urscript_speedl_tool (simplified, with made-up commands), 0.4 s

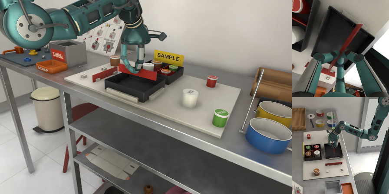R -26 232 669, 1 100 0, -52 0 -85, 0, tips 0 -10 152, 6 3 152, -6 3 152. Base. Camera 1173, 3 46 89, 100 -6 0

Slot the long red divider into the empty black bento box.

speedl(in_tool([-0.004, 0.000, 0.031, 0.07, 0.11, 0.00]), a=5)
rq_move(221)
set_thumb([0.000, 0.000, 0.000])
set_index([0.000, 0.000, 0.000])
set_middle([0.000, 0.000, 0.000])
set_base([0.000, 0.000, 0.000])
